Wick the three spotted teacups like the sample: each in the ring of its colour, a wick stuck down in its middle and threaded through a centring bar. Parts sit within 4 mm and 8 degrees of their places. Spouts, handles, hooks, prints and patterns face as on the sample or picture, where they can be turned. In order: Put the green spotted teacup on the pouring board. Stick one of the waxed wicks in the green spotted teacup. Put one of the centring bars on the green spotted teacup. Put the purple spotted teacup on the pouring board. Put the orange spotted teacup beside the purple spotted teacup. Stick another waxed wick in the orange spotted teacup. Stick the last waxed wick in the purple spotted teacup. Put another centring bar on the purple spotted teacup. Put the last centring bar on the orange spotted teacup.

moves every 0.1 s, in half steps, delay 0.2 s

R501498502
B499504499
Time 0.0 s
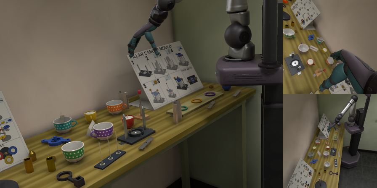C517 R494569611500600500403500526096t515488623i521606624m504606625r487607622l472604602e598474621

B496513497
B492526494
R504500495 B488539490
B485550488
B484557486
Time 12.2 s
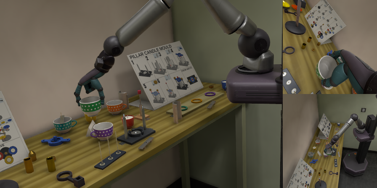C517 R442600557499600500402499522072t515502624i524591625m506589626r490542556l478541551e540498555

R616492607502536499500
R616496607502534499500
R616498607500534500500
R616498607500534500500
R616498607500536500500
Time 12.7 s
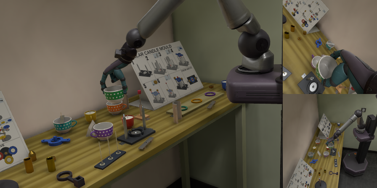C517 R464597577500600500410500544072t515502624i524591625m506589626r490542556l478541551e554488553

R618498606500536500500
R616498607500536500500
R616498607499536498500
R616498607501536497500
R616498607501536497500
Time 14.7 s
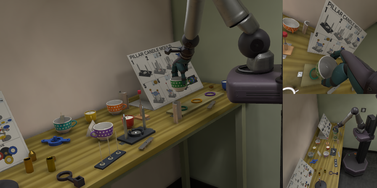C517 R534612642500600500467500595072t515502624i524591625m506589626r490542556l478541551e555486569

hold
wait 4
R502500499
hold
hold
hold
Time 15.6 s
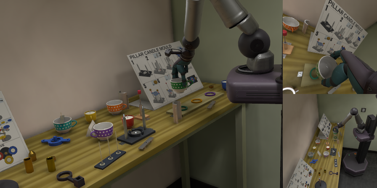C517 R534614642500600500468500595072t515502624i524591625m506589626r490542556l478541551e552488570

hold
R502504499
R503510498
R503526498
R506544498
R508564497
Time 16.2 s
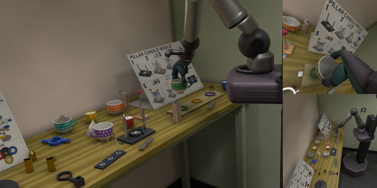C517 R534615642500600500467500595072t515502624i524591625m506589626r490542556l478541551e552489570

R508578497
R506578498
R504568499
R504552499
R503538498
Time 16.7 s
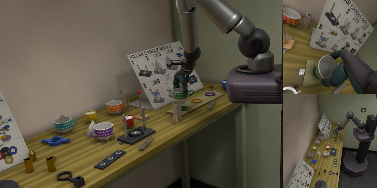C517 R535627642500600500467500595072t515502624i524591625m506589626r490542556l478541551e540499573

R504528499
R502522499
R503516501
hold
hold
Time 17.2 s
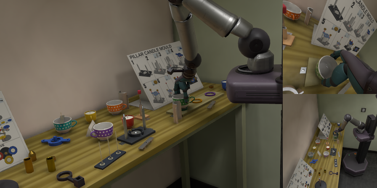C517 R535634642500600500468500595072t515503624i524591625m506589626r490542556l478541551e532507575

hold
R502500499
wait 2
Rt500511500i500494500m500495499
R502498499t500501500i500500501m500499500
Rt500498500i500502500m500502500
Rt500496500i500504500m500504500
Rt500490500i500509500m500512500r500499502l500499502
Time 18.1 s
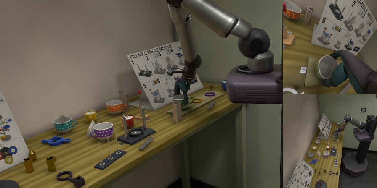C517 R535635642500600500467500595075t515502624i524593625m506590625r490542556l478541551e531508575

Rt500487499i499510500m500516500l500499505
R503498501m500511499r500499506l500499504
Rt500496499i500503499r500499504
Rm500501500l500500502
R503496501r500500502
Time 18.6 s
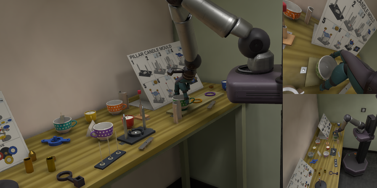C517 R535635641500600500467500595096t515488623i523603625m506606625r490541561l478540555e531508575

R503490501r500500502
R503476501r500500502l501500502
R502460499r500500502
R502450499r500500502
R502444499l500500501
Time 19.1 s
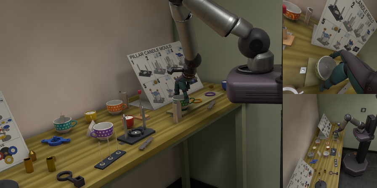C517 R535633641500600500468500595096t515487623i524604625m506607625r490540564l478540558e533506575

R503452501
R503462501
R501476502
R500488500
hold
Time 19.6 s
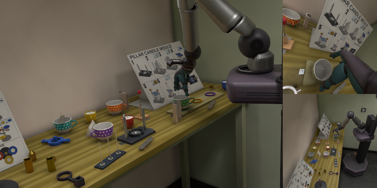C517 R535624641500600500468500595096t515487623i524604625m506607625r490540566l478540559e541497573

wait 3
Ri498502499m499493500
Ri496502499m498467494
Ri493502499m499445473
Ri494503498m501451457
Rm501474462
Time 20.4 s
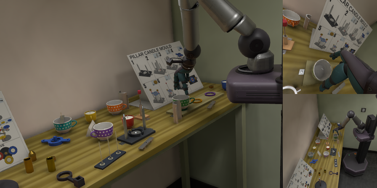C517 R535624641500600500467500595095t515487623i522603625m505593625r490540566l478540559e542496572

Ri498502499m500493481
Rm500498493
Rm500499494
R503496501t500505502i500494501
R501486497t500512502i500488501
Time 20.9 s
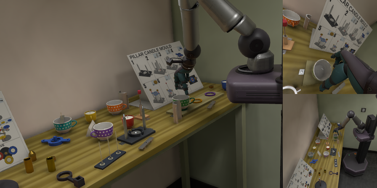C517 R535624641500600500467500595071t515488623i515603625m505544579r490540566l478540559e542496572

R497474492t500512501i500489500
R482458474500494500500t500511500i500494499
R467446452501486502500i500492499
R446446423501476502500t500506499i500489500
R431454399501470502500t500510500i500489500
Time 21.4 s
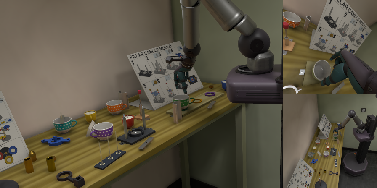C517 R534621640500600500467500594050t515502626i515590626m506543574r490540566l478540559e545493570

R420468383500466500500t500511500i500488500
R413478375501466502500t500510500i500488500
R411488372501464502500t500509500i500487500
R410492370501464502500t500509500i500494500
R410496370501464502500t500510500i500495500
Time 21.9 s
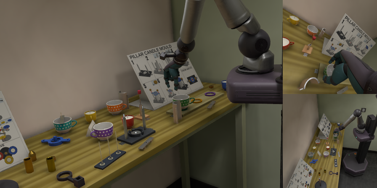C517 R521612622500600501450499587028t515515625i515572626m506543574r490540566l478540559e554487554

R410498370501464502500t500511500
R412500371501466502500t501506499i501491498
R410500370501466502500t500504500i500499500
R410500370501464502500i499501500
R410500370500464500500
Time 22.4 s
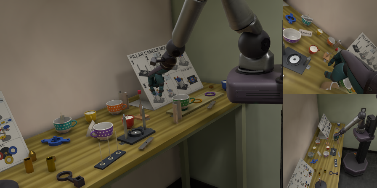C517 R503612597498600502431497572008t515529625i516562625m506543574r490540566l478540559e558490538

R411498372498464501500
R411498372499464503500
R412500371499464503500
R412502371499466503500
R413508373499466503500
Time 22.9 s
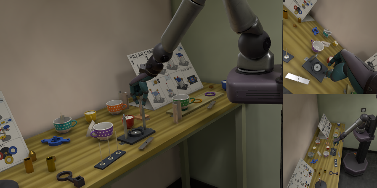C517 R484612573498600502416497554007t515531625i515562625m506543574r490540566l478540559e558493530

R416514380499468503500
R428522397499470503500
R442528418499476503500
R462530444498482501500
R476528465
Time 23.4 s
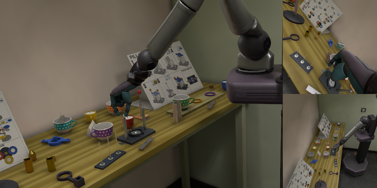C517 R467614549496600502406496534007t515531625i515562625m506543574r490540566l478540559e554498526

R489524481500494500500
R496518491
R499512496
R502508499
hold
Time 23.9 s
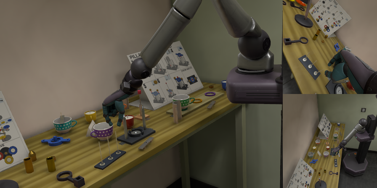C517 R461619541496600501404496526007t515531625i515562625m506543574r490540566l478540559e549503524

hold
hold
R503506501
R500514500
R500526500
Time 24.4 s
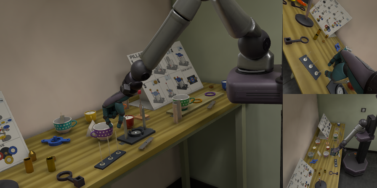C517 R461620541496600501404495526007t515531625i515562625m506543574r490540566l478540559e548504523

R500534500
R503536501
R503530501
R503522501
R503514501
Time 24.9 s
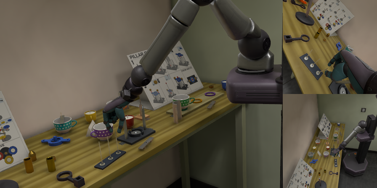C517 R461626540496600501404496526007t515531625i515562625m506543574r490540566l478540559e546508522

R503510501
hold
R501502502
hold
hold
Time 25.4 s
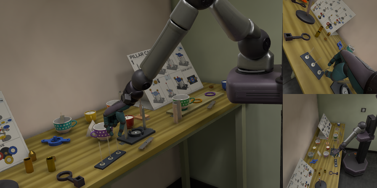C517 R461629540496600501404495526007t515531625i515562625m506543574r490540566l478540559e544510520

hold
hold
hold
R504498502
hold
hold
hold
R504498502
R503498505
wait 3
R503498501t500506500i501495500
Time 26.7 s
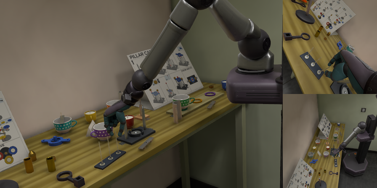C517 R461629541496600501404495526007t515531625i515562625m506543574r490540566l478540559e544510521

hold
Rt500506500i501495500
Rt500506499i500495500
Rt500506500i500495500
Rt500504500i501495500
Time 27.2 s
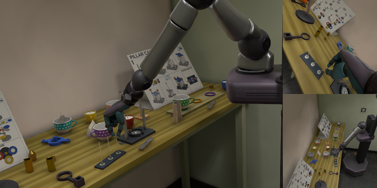C517 R461629541496600501404495526000t515537625i516557626m506543574r490540566l478540559e544510521

Rt500501499i500498499
Rm500500499r500500499
Rl501500499
Ri500502500
Ri500503500m500500499
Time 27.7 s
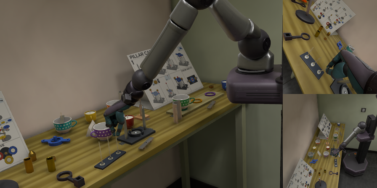C517 R461629541496600501404495526000t515538624i517551625m506543573r490540565l478540559e544510521

Ri500503500
hold
R503496501
R503486501
R504470502
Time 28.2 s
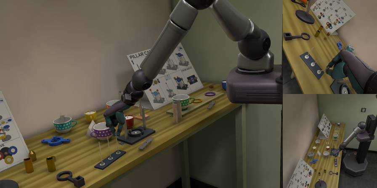C517 R461629541496600501404495526000t515538624i517551625m506543572r490540565l479540558e544510521

R506444505
R511420512
R522400529498502501500
R536388550498504501500
R552392573500506500500
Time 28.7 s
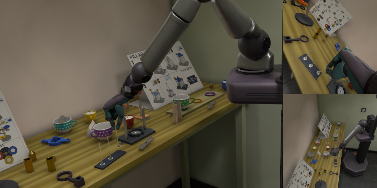C517 R462621541495600501404495526000t515538624i517551625m506543572r490540565l479540558e547505523

R566404590500506500500
R575422604500506500500
R582436611500506500500
R586448616500506500500
R589458621500506500500
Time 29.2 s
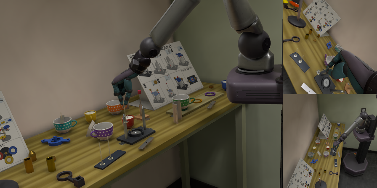C517 R472602556495600501405495530000t515538624i517551625m506543572r490540565l479540558e560489536

R590468622500508500500
R590476622
R585482614502506499500
R580486607502506499500
R570488593500506500500
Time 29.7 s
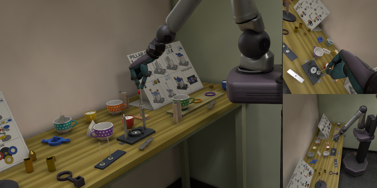C517 R489595579495600501406495534000t515538624i517551625m506543572r490540565l479540558e573479553

R558492579
R548494567500504500500
R541496557
R539496553502504499500
R539498551
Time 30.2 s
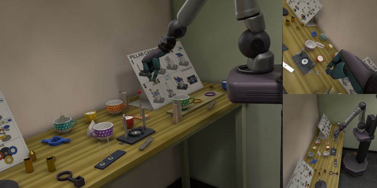C517 R501593596495600502407495537000t515538624i517551625m506543572r490540565l479540558e583476567

R539498553500504500500
R540500555
R540500555
R542500554500504500500
R545500559
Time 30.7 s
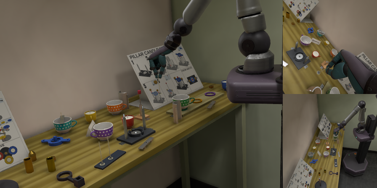C517 R508593606495600502408495539000t515538624i517551625m506543572r490540565l479540558e589475574

R548502564500504500500
R551504572500504500500
R557506580498506501500
R567512595
R577524607498508501500
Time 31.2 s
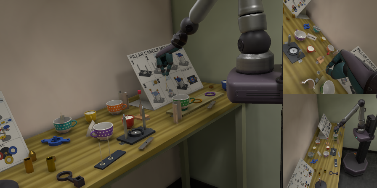C517 R517594617496600502409495541000t515538624i517551625m506543572r490540565l479540558e597476584

R584540612500508500500
R577562603
R558588579e478534578
R540602552500504500500e432530570
R522600526e408526557
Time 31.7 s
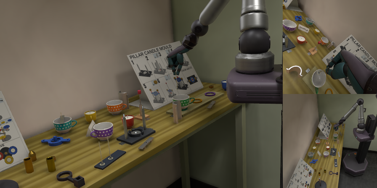C517 R531601637496600502411495544000t515538624i517551625m506543572r490540565l479540558e610482600

R510584510e415526546
R505562504
R506544501
R504528499
R502518499
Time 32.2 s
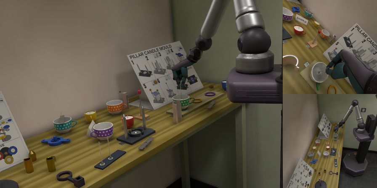C517 R534618642495600501411495546000t515538624i517551625m506543572r490540565l479540558e598488613

R502512499
R502508499
hold
hold
hold
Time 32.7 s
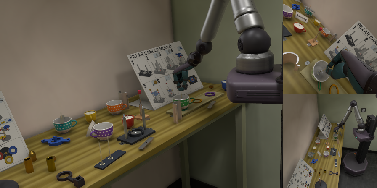C517 R535622642496600501411495546000t515538624i517551625m506543572r490540565l479540558e594490615

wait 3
R501500497
hold
hold
R501498497
hold
hold
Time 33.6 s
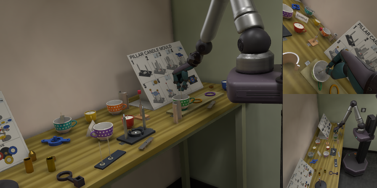C517 R534622642496600501411495546000t515538624i517551625m506543572r490540565l479540558e593490615

R498504501
R495510503
R496514505
R497514502
R498514501
R500512500
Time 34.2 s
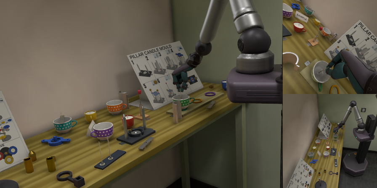C517 R534623642496600501411495546000t515538624i517551625m506543572r490540565l479540558e592491616

hold
hold
hold
hold
Rt501501500i500501500
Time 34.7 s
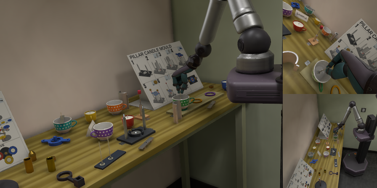C517 R534625642496600501411496546000t515538624i517551625m506543572r490540565l479540558e590493618

Rt501500500i500501500
Rt500498500i500503501
Rt499496500i499506502
Rt499490500i498515501
Rt500492500i498513500m500500501r500500501l500500501
Rt500498500i499507499
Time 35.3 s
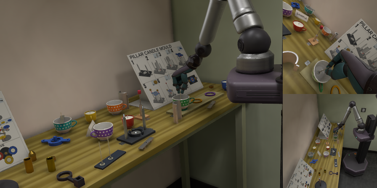C517 R534625642496600501411495546000t515535625i517552626m506543572r490540565l479540558e590493618

Rm500500501
Rm500500501
hold
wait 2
R502488499
R502474499
